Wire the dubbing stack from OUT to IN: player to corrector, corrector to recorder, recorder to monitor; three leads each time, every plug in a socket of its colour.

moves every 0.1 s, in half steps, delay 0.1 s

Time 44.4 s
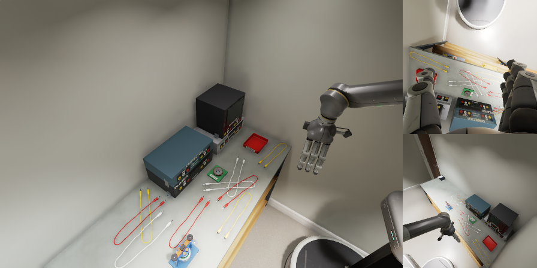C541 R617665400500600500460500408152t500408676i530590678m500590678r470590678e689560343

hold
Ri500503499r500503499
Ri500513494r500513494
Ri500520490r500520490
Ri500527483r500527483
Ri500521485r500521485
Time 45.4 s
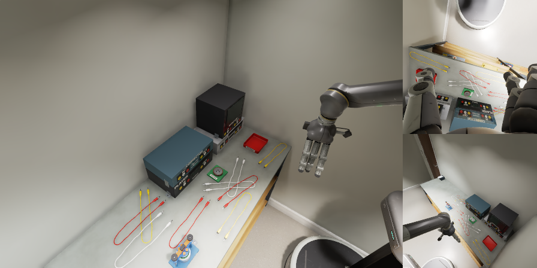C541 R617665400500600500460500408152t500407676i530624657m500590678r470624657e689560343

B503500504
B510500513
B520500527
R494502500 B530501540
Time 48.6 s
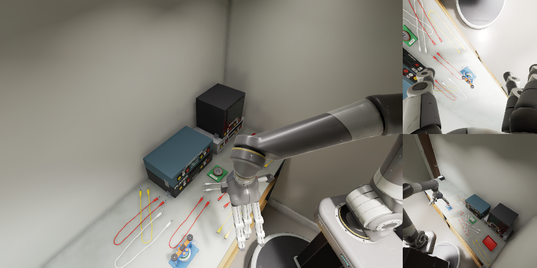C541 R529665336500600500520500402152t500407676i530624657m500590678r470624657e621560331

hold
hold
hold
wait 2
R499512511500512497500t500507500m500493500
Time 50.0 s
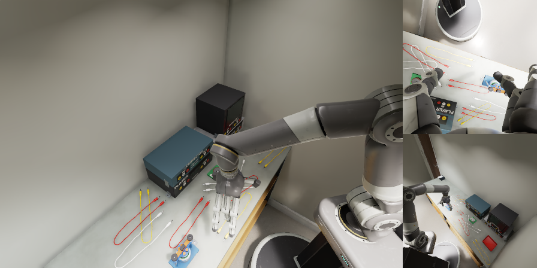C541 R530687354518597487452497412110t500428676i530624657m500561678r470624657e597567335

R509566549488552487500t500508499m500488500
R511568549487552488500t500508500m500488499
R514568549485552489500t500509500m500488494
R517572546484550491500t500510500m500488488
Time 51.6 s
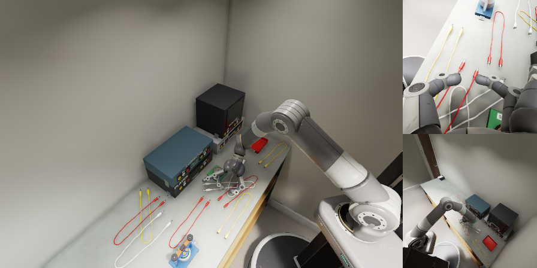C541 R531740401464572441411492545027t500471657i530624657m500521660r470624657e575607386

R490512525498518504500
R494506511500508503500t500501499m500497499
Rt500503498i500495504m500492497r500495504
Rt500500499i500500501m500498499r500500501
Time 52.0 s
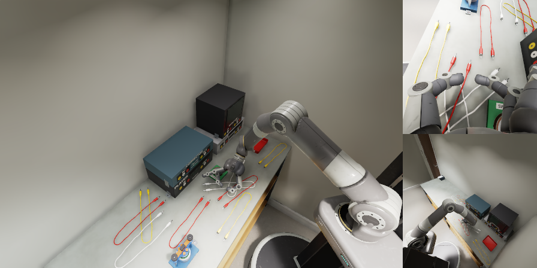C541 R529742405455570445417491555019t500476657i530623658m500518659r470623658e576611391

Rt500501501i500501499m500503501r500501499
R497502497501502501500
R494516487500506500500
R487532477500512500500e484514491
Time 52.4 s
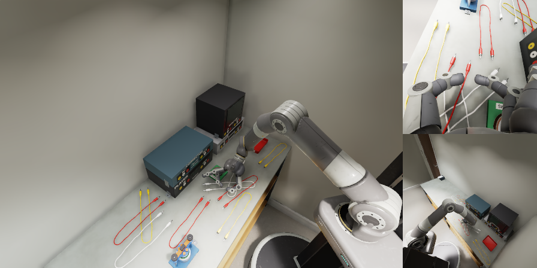C541 R529744404454570446418490557020t500477658i530624657m500520660r470624657e576611391

R483544472500514500500
R485546474501512501500
R487540479501508501500
R489530488
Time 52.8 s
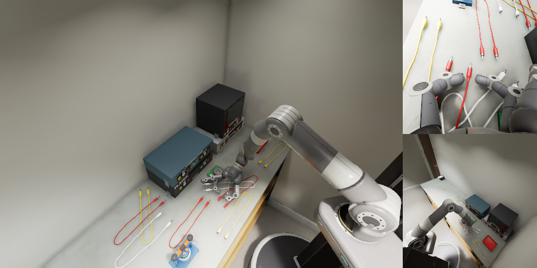C541 R525753399449570450424490564021t500477658i530624657m500521660r470624657e572616390

R495518494500502500500
Rr500498502
hold
hold
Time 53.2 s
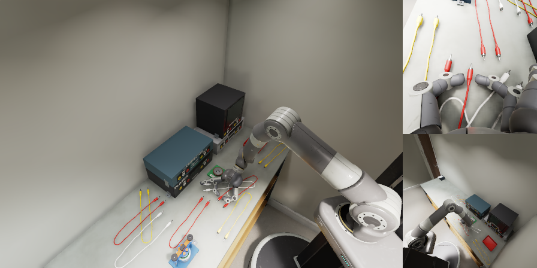C541 R525754398449570451424490564020t500478657i530624657m500521660r470626656e571617390

hold
hold
Rt500504501m500495500r500498502
Rr500499501
R499508501m500495500
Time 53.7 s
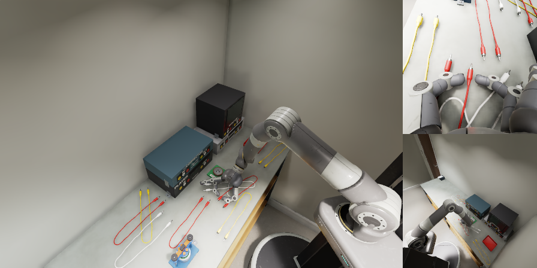C541 R525754398449570451424490564018t500478657i530624657m500520660r470626656e571617390

Rt500503501m500495500
Rm500495500
Rt500503501m500495500
Rt500503501m500495500
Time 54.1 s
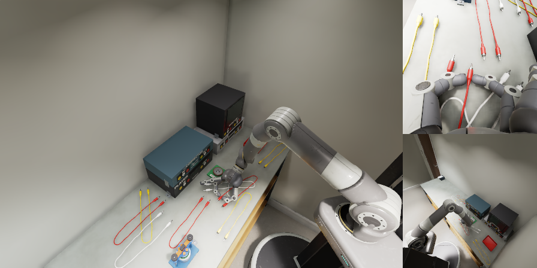C541 R525754398449570451424490564007t500482657i530624657m500513660r470626655e571617390

Rt500500501m500498499
Rt500503499i500497503m500494497r500496504
Ri500496504m500493496r500494506
Ri500495504r500493506
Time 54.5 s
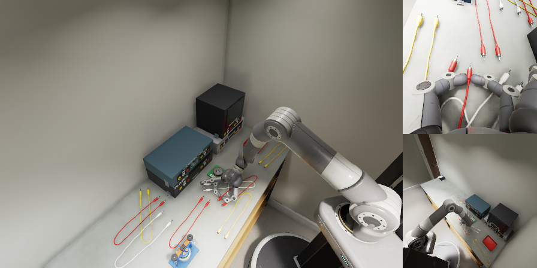C541 R525754398449570451424489564005t500483657i530623658m500511660r470626656e571617390

Ri500495504m500493496r500495505
Rt500504499i500495504m500492496
Rt500505498r500494505
Ri500497502m500491495
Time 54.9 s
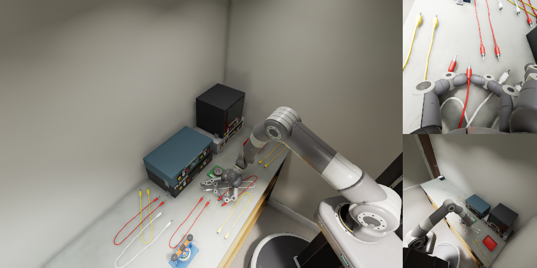C541 R524754398448570451424489565005t500483657i530617663m500511660r470624657e571617390

hold
Rt500506497i500498501m500489494r500493506
hold
R500506497t500507497i500498501m500488493
R501496499
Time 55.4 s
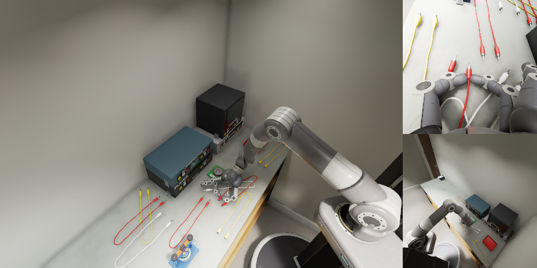C541 R524754399448570452424489565005t500483657i530614665m500511660r470624658e572617390

R500470500497502497500t500508496i500499501m500486492r500493506
R497436505496508496500
R492402512498518494500t500509495i500498502m500484491r500496503
R490382519498528491500t500510495i500496503m500484490r500497503
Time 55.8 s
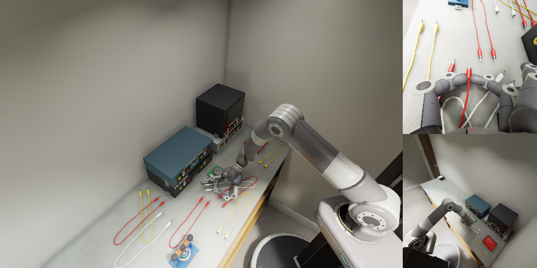C541 R524747399448571453426490567004t500483658i530613666m500511660r470618663e573611387

R489376523496534490500i500496503m500483490r500497502
R488376529495538488500t500511494m500482489e530412428
R491380538495542488500r500500499e532422428
R496388549496548493500t500512493m500481487
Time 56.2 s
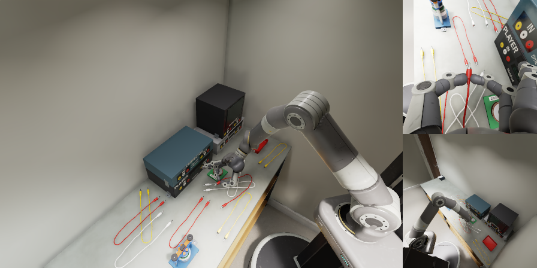C541 R522721405443574465445497584004t500483658i530609669m500511661r470611668e580590373

R509404564496554498500i500499500m500480487
R522422576497558500500t500513493
R532446587501558504500i500499500m500479486r500505496
R536470588504558507500
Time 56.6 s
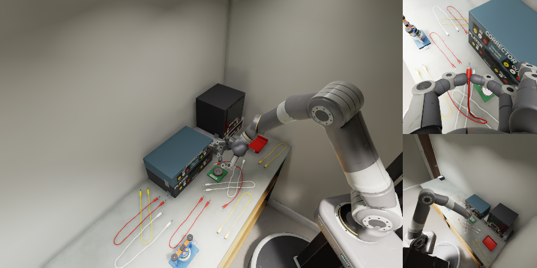C541 R523699419436575488483501598004t500483658i530607670m500511661r470609669e589577361

R537494590507558507500t500514491i500499501m500477484
R532520584508558506500
R520550565507554502500i500498501m500476483r500505497e448530490
R510576547506550500500e406558479
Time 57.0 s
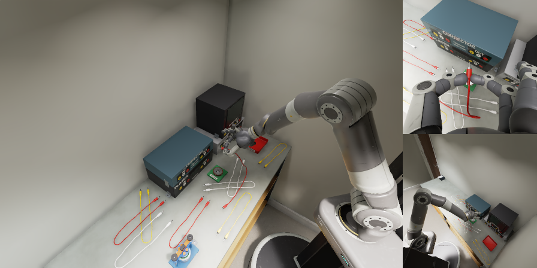C541 R532698441434571523531498595004t500483658i530607670m500511661r470609669e588577359

R497598530506544500500t500515490i500498501m500475482r500503497e387582475
R484616512504538502500
R476626503503534500500t500516490i500498501m500474481r500497502
R469624501503530500500t500517489i500498501m500473480r500493504
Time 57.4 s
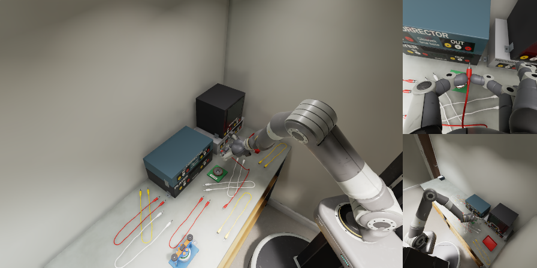C541 R531717447443571542556497583004t500483658i530605671m500511661r470612667e570591356

R463612504503522500500
R458592508501516499500i500498501m500472479r500495503
R464562513500510500500t500518488m500471478r500495503
R471538515500506500500i500498502r500495503
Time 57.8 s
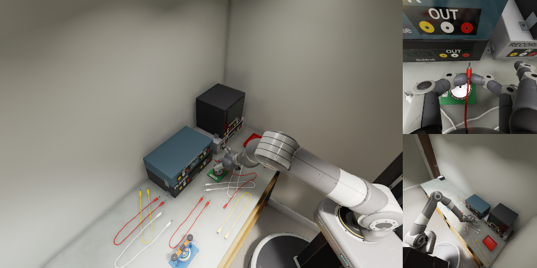C541 R524740449451570551570497571004t500484658i530603672m500511661r470605671e553613352

R484520509
Rt500519487i500497502m500470476r500497501
R499500499i500496502m500470477r500496502
Rt500516490i500495502m500474482r500494503
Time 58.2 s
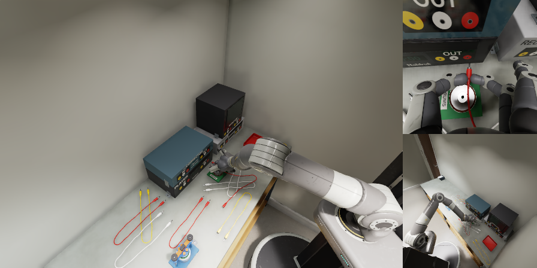C541 R519745451453571553572497569004t500484658i530601674m500511661r470600674e551619352

Rt500512492i500494503m500479486r500492504
R501500501t500511493i500495502m500482488r500495502
R499500501
R491502505499500499500
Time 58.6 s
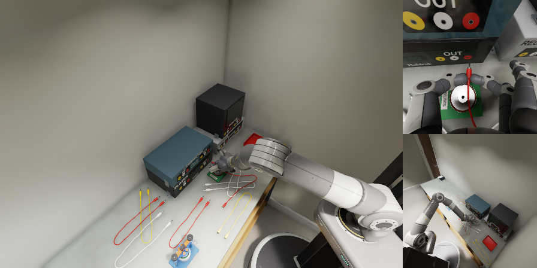C541 R519745451453570553572497569004t500484658i530594677m500511661r470593677e551619352

R486502505i500501500r500501499
R488500505
R491500505
R491500505
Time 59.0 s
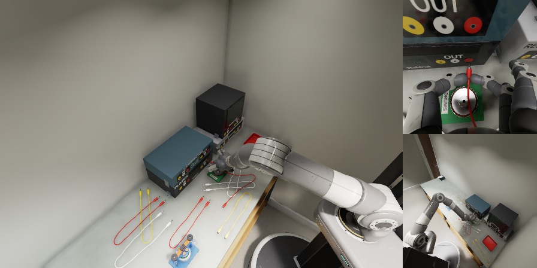C541 R517745452453571552572497569004t500484658i530594677m500511661r470593677e551619354

R493500504
R496500504
R494500502500498500500
Rt500513492i500500499m500479485r500501500
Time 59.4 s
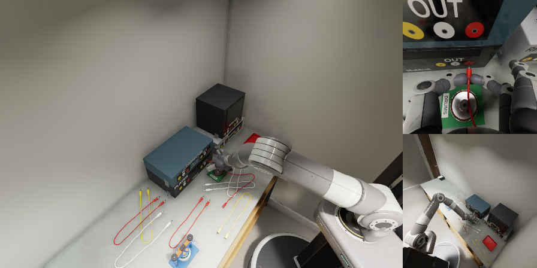C541 R516745453453571552572497569004t500484658i530594677m500511661r470593676e551619354

R499500501500500500500m500478485
Rm500479485
Rt500511493i500499500m500482488r500499501
Ri500500501r500499500
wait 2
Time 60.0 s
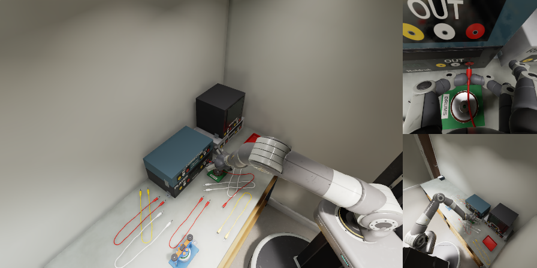C541 R515745453453571552572497570004t500484658i530594677m500511661r470593677e551619354

R500500503503502503500
R502500506507502505500
R502500506508502506500i500501499r500501500
R502500509505502506500m500480487
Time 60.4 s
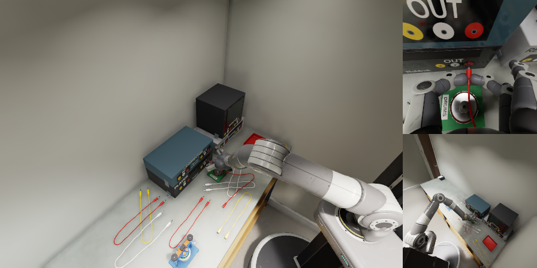C541 R516745454452569554572496569004t500484658i530594677m500511661r470593676e550621353

R500500508t500514492i500500499m500477484
R497498508t500516490m500474481
R493498507t500518488m500471477
R490498509t500520486m500468474
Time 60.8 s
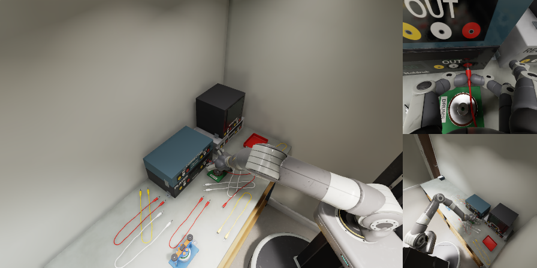C541 R516745454451567555573497569004t500484658i530594676m500511661r470594676e549624351

R488500511t500522485m500465471
R490500509
R487498509
R485498510
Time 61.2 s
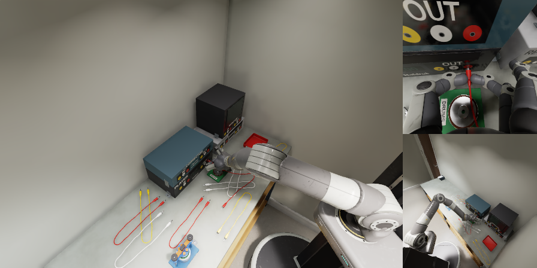C541 R515745455451567556573497569004t500484658i530594676m500511661r470594676e549624352

hold
hold
hold
R497500503t500514492m500477484
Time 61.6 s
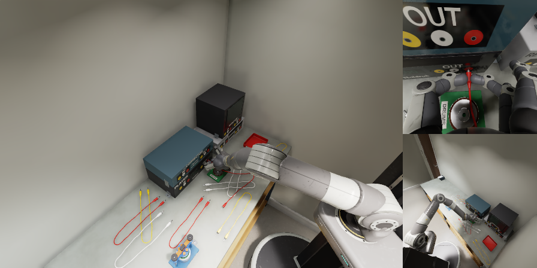C541 R513745456451567556573497568004t500484658i530595676m500511661r470594676e549624352

R500500500t500502499m500495498
Rt500499500m500501500
R501500499t500497500m500503500
R507502493500498500500t500496500m500504500
R513504488501494499500t500493500i500506497m500508500r500506497
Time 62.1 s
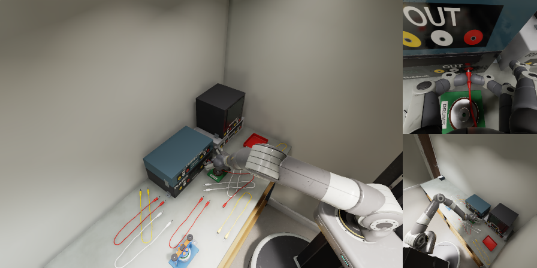C541 R514745455451567556573497568007t500482658i530594676m500512661r470594676e549624352

R516510488500492500500t500497500i500515492m500507499r500516491
R512512489500490500500i500522488m500504499r500517491
R507510493i500519488r500516490
R503502497i500514490r500514490
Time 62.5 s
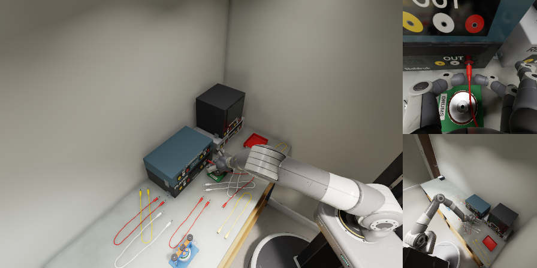C541 R517747453448567553569496573017t500478658i530613666m500519661r470610668e548626352

Ri500508493r500512491
Ri500505495
Ri500503497r500504496
hold
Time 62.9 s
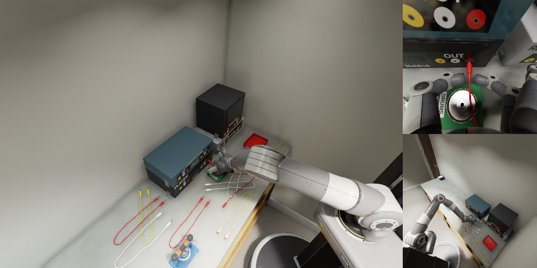C541 R517747453448567553569496573017t500478658i530623658m500519660r470624658e548626352

R500500500r500501498
R500500503r500503497
Rr500503497
hold
